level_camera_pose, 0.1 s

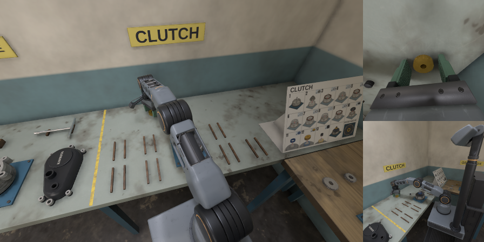R -172 592 656, 0 100 0, -74 0 68, 62. Base. Head -23 46. Camera 611, 0 72 70, 100 0 0
R457648414500600500426500568062 B500500500 E500500

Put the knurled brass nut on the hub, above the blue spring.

hold
